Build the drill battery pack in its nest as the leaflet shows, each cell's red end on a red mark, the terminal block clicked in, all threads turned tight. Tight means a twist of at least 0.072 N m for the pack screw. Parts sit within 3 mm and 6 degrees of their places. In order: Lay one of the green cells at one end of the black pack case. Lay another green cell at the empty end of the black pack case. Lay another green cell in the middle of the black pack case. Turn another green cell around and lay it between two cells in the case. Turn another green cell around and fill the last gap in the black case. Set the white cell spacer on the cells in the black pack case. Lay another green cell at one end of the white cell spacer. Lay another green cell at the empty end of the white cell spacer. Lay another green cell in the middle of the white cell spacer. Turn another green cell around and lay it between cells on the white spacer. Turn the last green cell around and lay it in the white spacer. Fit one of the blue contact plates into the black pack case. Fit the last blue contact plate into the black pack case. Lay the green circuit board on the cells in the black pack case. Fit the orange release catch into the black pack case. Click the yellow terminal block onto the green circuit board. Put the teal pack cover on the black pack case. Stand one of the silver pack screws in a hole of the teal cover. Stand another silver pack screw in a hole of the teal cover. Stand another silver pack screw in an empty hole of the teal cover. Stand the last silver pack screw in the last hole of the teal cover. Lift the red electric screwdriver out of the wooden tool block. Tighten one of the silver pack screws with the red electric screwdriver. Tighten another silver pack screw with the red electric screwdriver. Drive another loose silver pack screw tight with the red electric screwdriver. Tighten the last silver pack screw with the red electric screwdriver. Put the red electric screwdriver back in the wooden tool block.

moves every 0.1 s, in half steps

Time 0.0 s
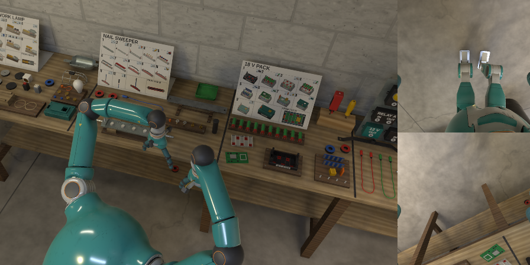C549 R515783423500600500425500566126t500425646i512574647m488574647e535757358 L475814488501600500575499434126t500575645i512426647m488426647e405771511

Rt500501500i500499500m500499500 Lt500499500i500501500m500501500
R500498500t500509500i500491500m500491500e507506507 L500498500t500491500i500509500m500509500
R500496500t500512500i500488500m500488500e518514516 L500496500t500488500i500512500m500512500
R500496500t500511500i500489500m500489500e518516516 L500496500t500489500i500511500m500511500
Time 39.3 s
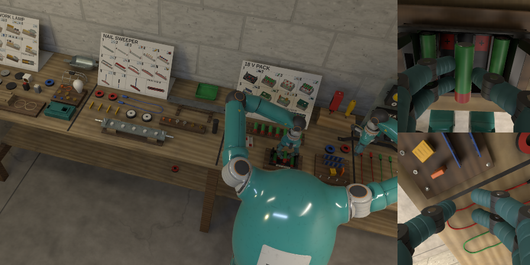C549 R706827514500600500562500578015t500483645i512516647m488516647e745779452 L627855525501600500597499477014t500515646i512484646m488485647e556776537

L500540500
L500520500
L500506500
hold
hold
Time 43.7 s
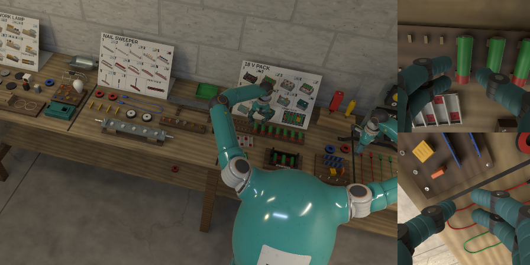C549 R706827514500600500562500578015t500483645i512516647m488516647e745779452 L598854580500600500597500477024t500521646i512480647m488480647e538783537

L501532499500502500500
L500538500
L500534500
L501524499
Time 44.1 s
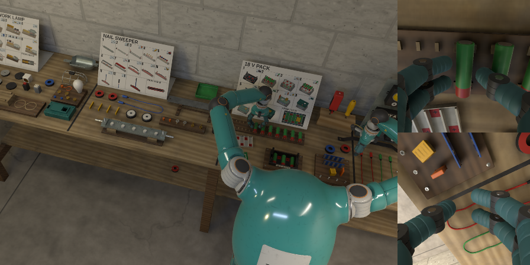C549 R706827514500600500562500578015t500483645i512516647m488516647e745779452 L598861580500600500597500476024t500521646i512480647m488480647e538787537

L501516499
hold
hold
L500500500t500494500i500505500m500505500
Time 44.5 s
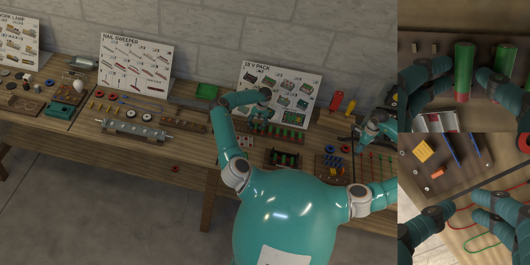C549 R706827514500600500562500578015t500483645i512516647m488516647e745779452 L598862580500600500597500476024t500521646i512480647m488480647e538788537

Lt500493500m500506500
Li500505500m500506500
Lt500493499i500506499m500506499
Lt500496498i500502499m500503499
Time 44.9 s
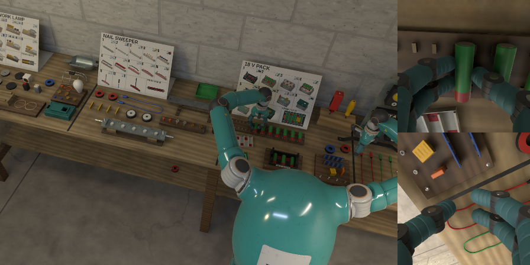C549 R706827514500600500562500578015t500483645i512516647m488516647e745779452 L598862579500600500597500476014t500516647i512484647m488484647e538788537

Lt500493497i500504498m500505498
Lt500491496i500505498m500506497
Lt500492497i500506498
Lt500492497m500506498
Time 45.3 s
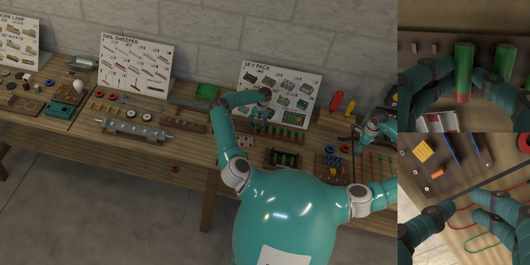C549 R706827514500600500562500578015t500483645i512516647m488516647e745779452 L598862579500600500597500476014t500515646i512484647m488485647e538788537

hold
hold
L500486500
L501470499500496500500
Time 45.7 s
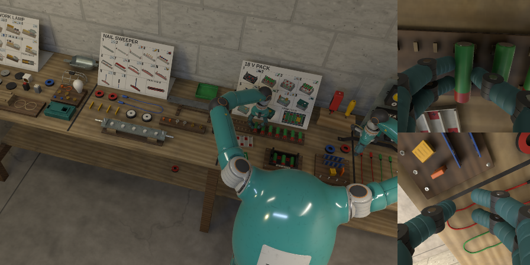C549 R706827514500600500562500578015t500483645i512516647m488516647e745779452 L598860580500600500597500477014t500515646i512484647m488485647e538787537

L504458493500486500500e498470496
L508454483500472500500
L512460473500456500500
L514470464499440501500
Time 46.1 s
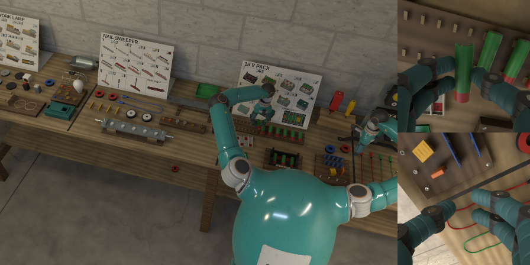C549 R706827514500600500562500578015t500483645i512516647m488516647e745779452 L600852575501600500600499502014t500515646i512484647m488485647e537781536

L519482455499424501500
L523488448500412503500
L526490442499402501500
L527492441500400500500e508472494
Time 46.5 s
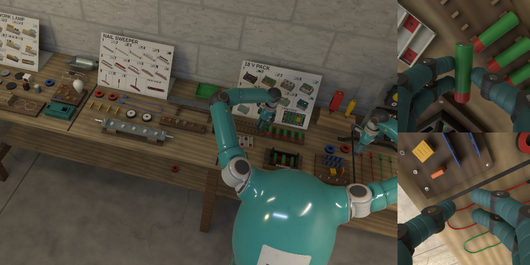C549 R706827514500600500562500578015t500483645i512516647m488516647e745779452 L605849564500600500577500563014t500515646i512484647m488485647e537777535

L526492439500398500500e510468493
L526492439500396500500e514470494
L527494441499398501500e518474495
L527492441499398501500e521474495
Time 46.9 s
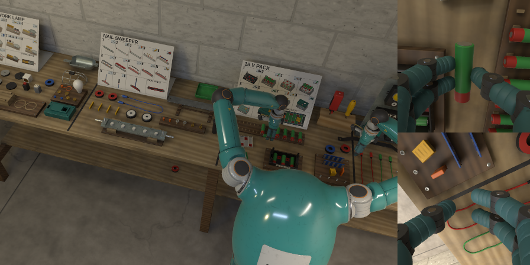C549 R706827514500600500562500578015t500483645i512516647m488516647e745779452 L611847551500600500513500599014t500515646i512484647m488485647e540770534

L527490441500396500500e524468492
L524494441499398501500
L527490441500398500500
L527494441500398500500
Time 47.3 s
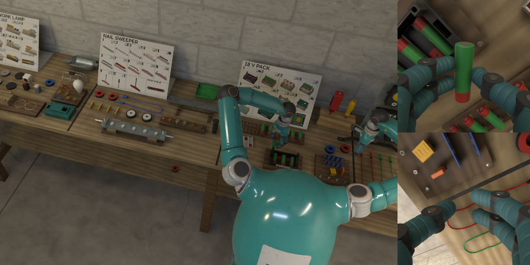C549 R706827514500600500562500578015t500483645i512516647m488516647e745779452 L617846538500600501441500580014t500515646i512484647m488485647e546763532

L525498444500402500500
L523502448499408501500
L519510458499426501500e535474489
L514520470500448500500e543456477
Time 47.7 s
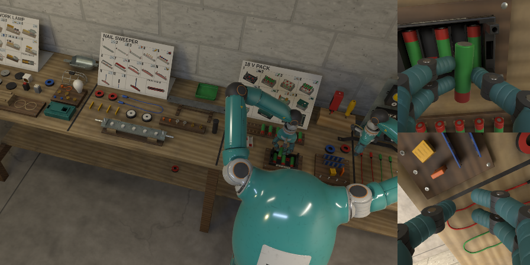C549 R706827514500600500562500578015t500483645i512516647m488516647e745779452 L621847528500600500407500537014t500515646i512484647m488485647e553758530

L506526484500470500500e543456474
L503524494500486500500e535470480
L499520499e519488491
Le507494495
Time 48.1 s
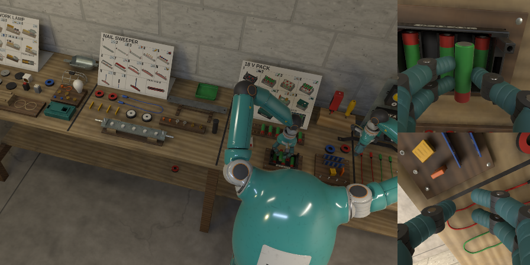C549 R706828514500600500562500578015t500483645i512516647m488516647e745779452 L622852526500600500403500523014t500515646i512484647m488485647e561751526

hold
hold
L501508499500502500500
L500514500
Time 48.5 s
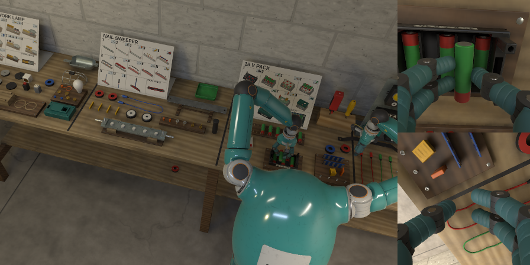C549 R706827514500600500562500578015t500483645i512516647m488516647e745779452 L622852526500600500403500524014t500515646i512484647m488485647e561751525

L500518500500502500500
L500518500e514502499
hold
L500502500
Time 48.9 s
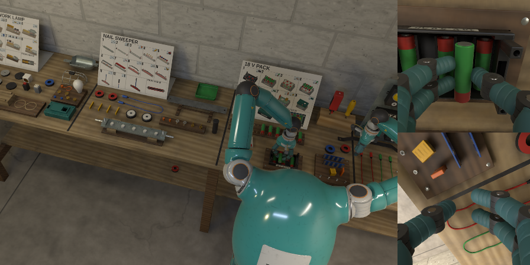C549 R706827514500600500562500578015t500483645i512516647m488516647e745779452 L622856526500600500403500525014t500515646i512484647m488485647e563752526

hold
hold
L500504500
L500510500
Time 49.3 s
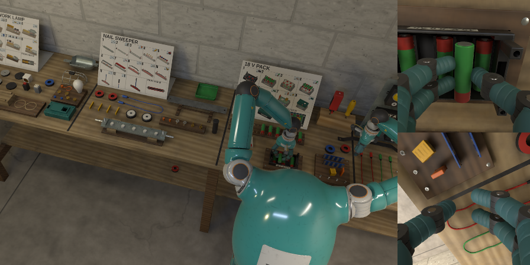C549 R706827514500600500562500578015t500483645i512516647m488516647e745779452 L622856526500600500403500525014t500515646i512484647m488485647e563752526

L499510501
L499508501e508498497
hold
L500500497
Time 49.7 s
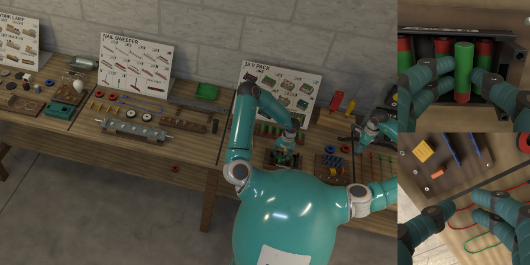C549 R706828514500600500562500578015t500483645i512516647m488516647e745779452 L622858526500600500403500524014t500515646i512484647m488484647e564752526

hold
hold
hold
Lt500494498i500505498m500505498
Lt500498499i500502499m500502499
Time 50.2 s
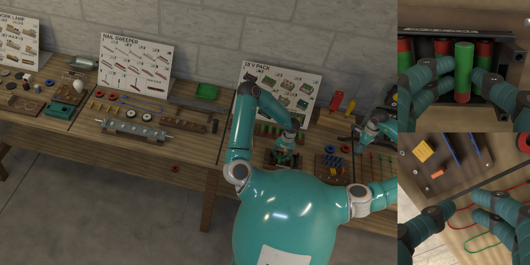C549 R706827514500600500562500578015t500483645i512516647m488516647e745779452 L622858526500600500403500525014t500515646i512484647m488484647e564752526

Lt500501500i500499500m500499500
Lt500502500i500498500m500498500
Lt500503500i500496500m500497500
Lt500505500i500496500m500496500
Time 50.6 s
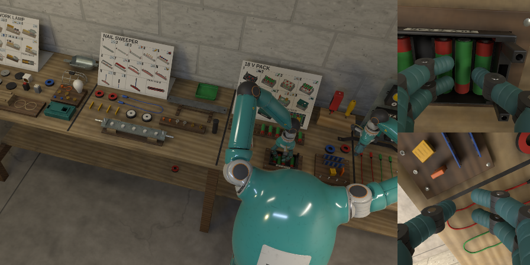C549 R706827514500600500562500578015t500483645i512516647m488516647e745779452 L622858526500600500403500525018t500517646i512481647m488482647e564752526

Li500498500
Lt500504500i500499500
Lt500503500
hold
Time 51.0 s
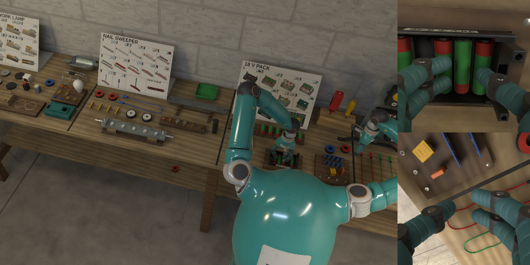C549 R706827514500600500562500578015t500483645i512516647m488516647e745779452 L622858526500600500403500525025t500522646i512480647m488480647e564752525

Lt500501500
Lt500499500
hold
L500498500
L500488500
L500474500t500501500
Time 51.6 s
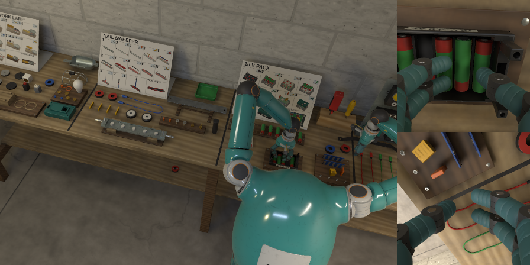C549 R706827514500600500562500578015t500483645i512516647m488516647e745779452 L622856526500600500403500524024t500521646i512480647m488479647e564751525

L499456504
L499444510t500501500m500501500
L494450524t500499500
L489468539t500499500
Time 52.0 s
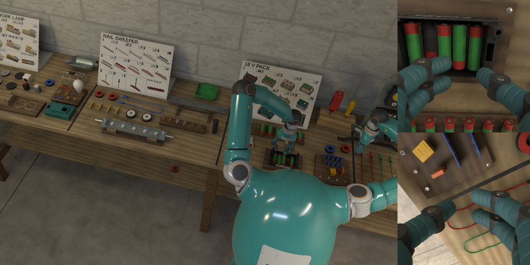C549 R706827514500600500562500578015t500483645i512516647m488516647e745779452 L621846530500600500403500524024t500521646i512480647m488480647e558747523

L484488556
L479504573
L475516592
L470520606
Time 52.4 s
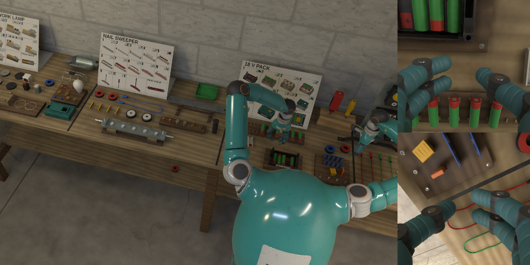C549 R706827514500600500562500578015t500483645i512516647m488516647e745779452 L616847547500600500403500524024t500521646i512480647m488480647e553752527

L469522613501498499500
L469520610
L472518599
L477516584
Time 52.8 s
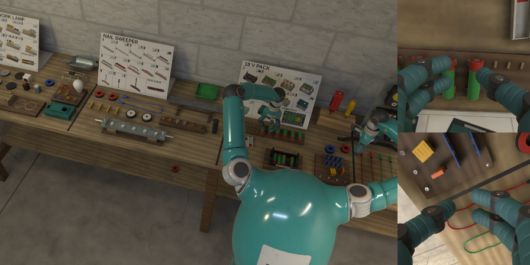C549 R706827514500600500562500578015t500483645i512516647m488516647e745779452 L609851570500600500403500523024t500521646i512480647m488480647e551762532

L486512560
L490508537
L495502517501500499500
hold
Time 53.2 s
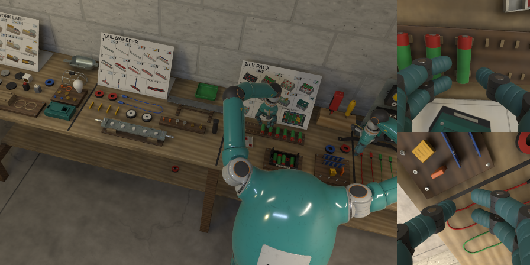C549 R706827514500600500562500578015t500483645i512516647m488516647e745779452 L607852577501600500403501524024t500521646i512480647m488480647e552767534

hold
hold
L501510501
L501520501
L500532503
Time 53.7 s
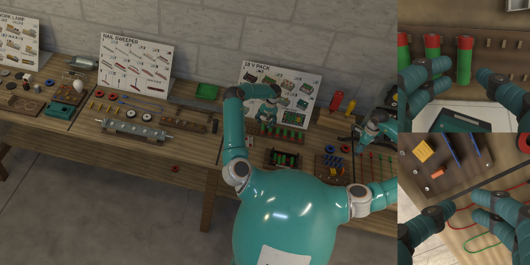C549 R706827514500600500562500578015t500483645i512516647m488516647e745779452 L607854577501600501403501523024t500521646i512480647m488480647e552768534

L500538503
L500534500
L500524500
L500512500
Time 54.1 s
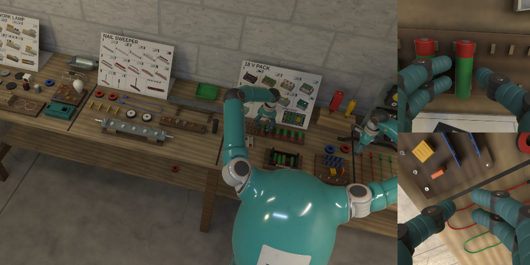C549 R706827514500600500562500578015t500483645i512516647m488516647e745779452 L607861577501600501403501524024t500521646i512480647m488480647e553772536

L500506500
L500502500
Lt500495500i500504500m500505500
Li500505500m500506500
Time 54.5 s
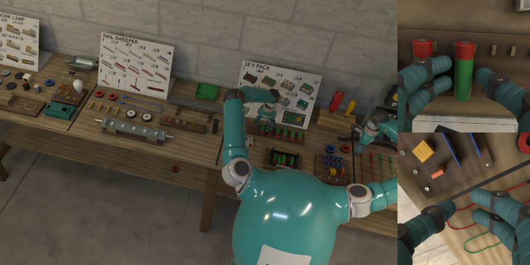C549 R706827514500600500562500578015t500483645i512516647m488516647e745779452 L607862577501600501403501524022t500520646i512480647m488481647e553772536

Lt500495500i500505500
Lt500495500i500505500m500506500
Lt500499500i500505500m500501500
Lt500498499i500502499m500503499
Lt500494497i500503498m500505497
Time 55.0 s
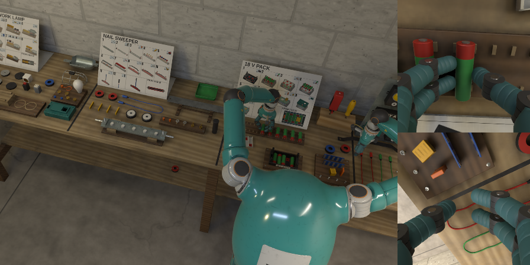C549 R706827514500600500562500578015t500483645i512516647m488516647e745779452 L608862577501600501403501524015t500517646i512485647m488485648e553772536

Lt500492496i500504497m500507497
Lt500492497i500505498m500506498
hold
hold
